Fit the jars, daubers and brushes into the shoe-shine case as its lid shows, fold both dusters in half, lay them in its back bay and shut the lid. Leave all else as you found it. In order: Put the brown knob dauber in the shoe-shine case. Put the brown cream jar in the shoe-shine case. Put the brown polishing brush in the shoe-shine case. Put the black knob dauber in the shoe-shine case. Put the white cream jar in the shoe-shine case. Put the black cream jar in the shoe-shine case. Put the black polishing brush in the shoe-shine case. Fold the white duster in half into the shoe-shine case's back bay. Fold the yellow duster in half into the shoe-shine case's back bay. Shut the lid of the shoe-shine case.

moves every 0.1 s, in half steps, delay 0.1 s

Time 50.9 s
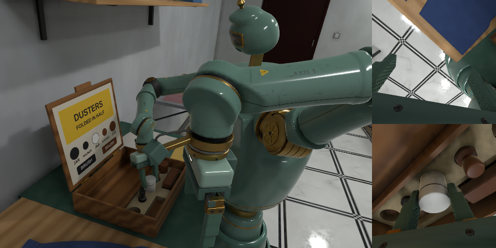C526 R484655446517597481575500566041e475588528 L514580335501600499480501598110e586514342

hold
hold
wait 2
L504504496501500501500
L509510489503502503500
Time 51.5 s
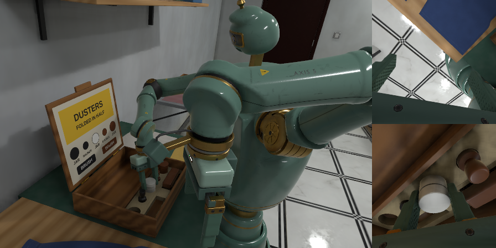C526 R484657446517597481575500566041e475590528 L514580335501600499480501598110e586514342

L511518482504502507500
L513528481506504510500e533548468
L513540481509508510500e535566458
L508552488511512512500e532580455
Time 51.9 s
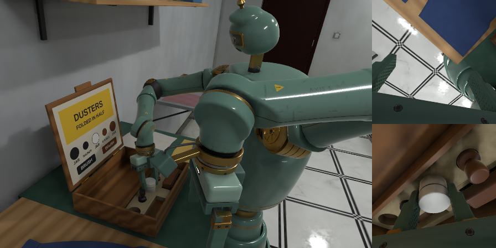C526 R484657446517597481575500566041e475590528 L517584331496600502482497598110e591520337

L497560497510516515500e527592455
L482568510510524518500e513604454
L466572528509530519500e493610456
L447568549506536519500e471614459
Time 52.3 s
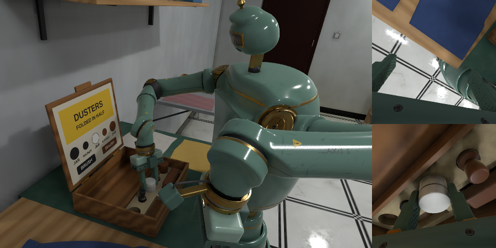C526 R484657446517597481575500566041e475590528 L516597330486598512496487599110e596540327

L429560571503544521500e448616463
L415546588498552525500e424602471
L407530606493556528500e406588482
L408512616488558529500e394568492
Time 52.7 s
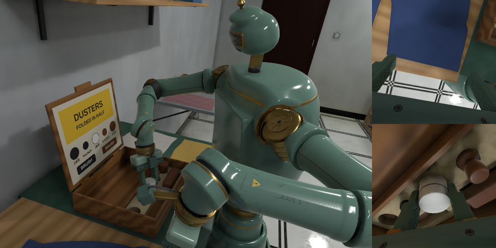C526 R484657446517597481575500566041e475590528 L502610344476595521530487595110e586564320

L410494625482560532500e382542503
R501502501 L417480627478560533500e377518512
L429470625475558532500e384498520
L443466614473554532500e395484526
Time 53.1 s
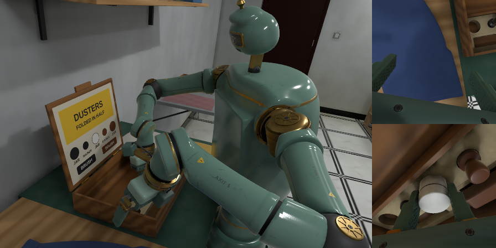C526 R484657446517597481575500566041e475590528 L482611370466591523568507573110e561574320

R501502501500500500500 L458466601473546529500e409474530
L469468589476540527500e425470529
L477472571477534523500e439466530
L485478553482526519500e456470526
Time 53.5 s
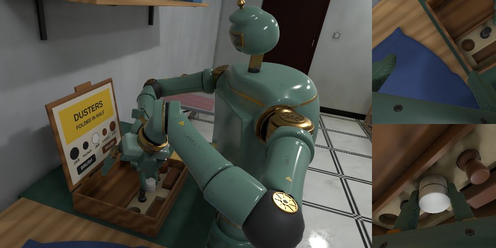C526 R484657446517597481575500566041e475590528 L471603394453586519585538536110e537567328

L492482539486518515500e471478518
L496490522491512508500e482488510
L499496508
hold
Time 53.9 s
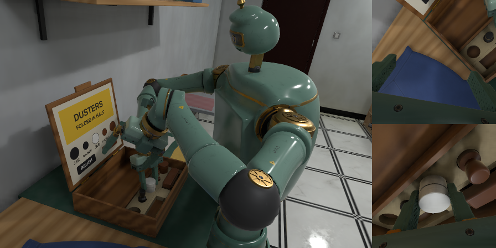C526 R484657446517597481575500566041e475590528 L469600402448584517585548521110e532564330

L500498500
hold
R501502501500500500515
R501502501500500500510
